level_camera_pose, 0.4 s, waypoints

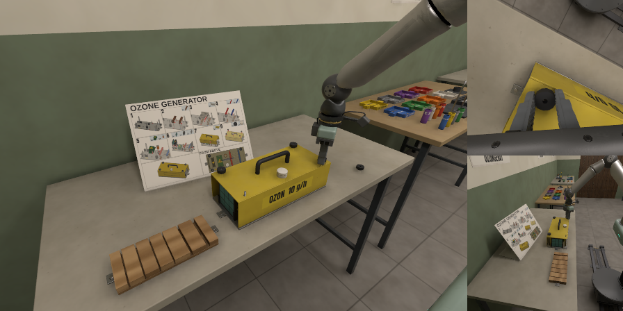R 279 392 647, 0 100 0, -44 0 -90, 26. Base. Camera 511, -1 51 86, 100 1 0
R570598412500600500456500410026 B500500500

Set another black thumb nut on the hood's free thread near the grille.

R570598412500600500402500479016
